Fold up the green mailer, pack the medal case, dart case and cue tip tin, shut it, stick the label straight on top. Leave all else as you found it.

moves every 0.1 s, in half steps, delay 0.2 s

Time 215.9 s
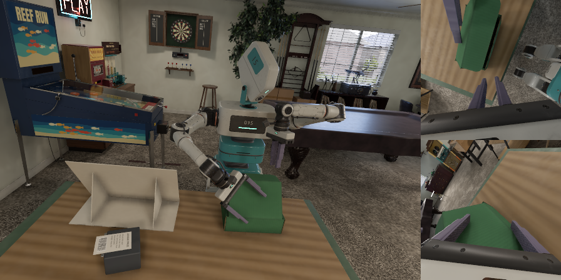C522 R560651444576565501444567451120e471600509 L585624491501600491459508591024e657563522

L431510471518548502500
L437522469510532501500
L449528475504516501500
R500500502 L472520486500506500500
hold
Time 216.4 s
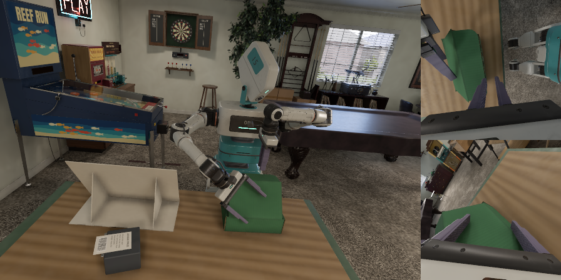C522 R560651444576565501444567451120e471600509 L568626485500600507497493600024e637567512

L500500498
L500498498500500502500
hold
hold
R500502500 L502514500
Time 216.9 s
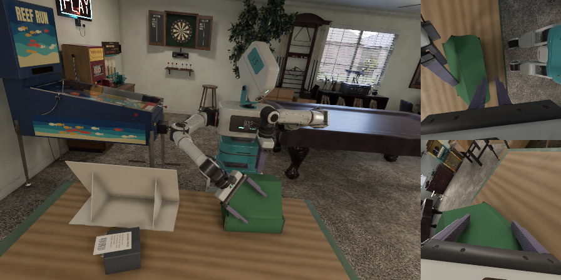C522 R559651444576564501444567451120e471600509 L566628483500600507499493600024e633568511

R500504500 L500528500
R502504502496496499500 L500532502496500499500
R501502506494494499500 L499532504490500499500
R499502506492494501500 L500536502486500500500
R499506506492494501500 L500538498486500500500
